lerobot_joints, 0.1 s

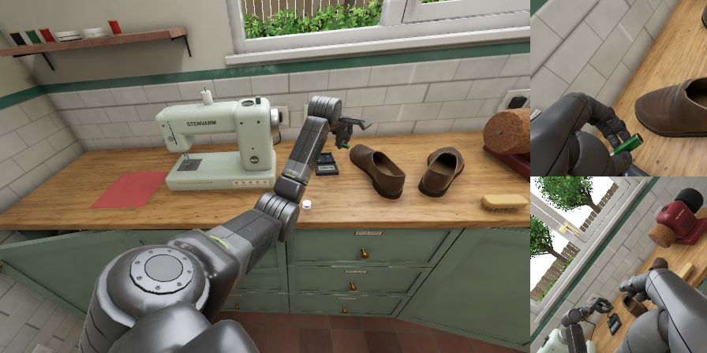R joints 52 42 -13 121 -90 55 -97, 453 -95 1166, -13 99 -5, 99 13 -5, 96, tips 15 -12 123, 21 106 124, 4 106 125, -13 107 122, -28 104 102. L joints 60 22 7 72 9 -78 -3, 680 454 931, 20 10 -97, -95 -24 -22, 9, tips 14 -34 124, 24 -59 125, 6 -58 125, -10 -42 56, -22 -41 51. Torso joints 219. Camera 104 71 1318, 43 66 -61, 80 -60 -9
{"right_j1.pos": 52.3, "right_j2.pos": 42.4, "right_j3.pos": -13.1, "right_j4.pos": 120.7, "right_j5.pos": -90.2, "right_j6.pos": 55.2, "right_j7.pos": -97.3, "right_grip.pos": 100, "right_thumb_x.pos": 14.9, "right_thumb_y.pos": -12.0, "right_thumb_z.pos": 123.1, "right_index_x.pos": 21.1, "right_index_y.pos": 105.6, "right_index_z.pos": 124.2, "right_middle_x.pos": 3.9, "right_middle_y.pos": 106.3, "right_middle_z.pos": 125.3, "right_ring_x.pos": -12.6, "right_ring_y.pos": 106.7, "right_ring_z.pos": 121.6, "right_little_x.pos": -28.1, "right_little_y.pos": 104.3, "right_little_z.pos": 102.2, "left_j1.pos": 60.0, "left_j2.pos": 22.4, "left_j3.pos": 7.0, "left_j4.pos": 71.9, "left_j5.pos": 9.1, "left_j6.pos": -78.1, "left_j7.pos": -3.3, "left_grip.pos": 10, "left_thumb_x.pos": 14.3, "left_thumb_y.pos": -34.2, "left_thumb_z.pos": 124.0, "left_index_x.pos": 23.8, "left_index_y.pos": -59.0, "left_index_z.pos": 125.0, "left_middle_x.pos": 6.3, "left_middle_y.pos": -58.5, "left_middle_z.pos": 124.8, "left_ring_x.pos": -9.8, "left_ring_y.pos": -41.9, "left_ring_z.pos": 56.2, "left_little_x.pos": -21.6, "left_little_y.pos": -40.8, "left_little_z.pos": 51.2, "t1.pos": 218.9}

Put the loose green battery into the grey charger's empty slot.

{"right_j1.pos": 52.3, "right_j2.pos": 42.4, "right_j3.pos": -13.1, "right_j4.pos": 120.7, "right_j5.pos": -90.2, "right_j6.pos": 55.2, "right_j7.pos": -97.3, "right_grip.pos": 100, "right_thumb_x.pos": 14.9, "right_thumb_y.pos": -12.0, "right_thumb_z.pos": 123.1, "right_index_x.pos": 21.1, "right_index_y.pos": 105.6, "right_index_z.pos": 124.3, "right_middle_x.pos": 3.9, "right_middle_y.pos": 106.3, "right_middle_z.pos": 125.3, "right_ring_x.pos": -12.6, "right_ring_y.pos": 106.7, "right_ring_z.pos": 121.6, "right_little_x.pos": -28.2, "right_little_y.pos": 104.3, "right_little_z.pos": 102.2, "left_j1.pos": 62.7, "left_j2.pos": 24.5, "left_j3.pos": 6.0, "left_j4.pos": 68.2, "left_j5.pos": 15.7, "left_j6.pos": -80.4, "left_j7.pos": -13.0, "left_grip.pos": 0, "left_thumb_x.pos": 15.5, "left_thumb_y.pos": -44.3, "left_thumb_z.pos": 121.0, "left_index_x.pos": 22.9, "left_index_y.pos": -54.0, "left_index_z.pos": 123.5, "left_middle_x.pos": 5.7, "left_middle_y.pos": -54.2, "left_middle_z.pos": 122.7, "left_ring_x.pos": -9.9, "left_ring_y.pos": -42.1, "left_ring_z.pos": 56.0, "left_little_x.pos": -20.9, "left_little_y.pos": -40.1, "left_little_z.pos": 51.8, "t1.pos": 218.9}
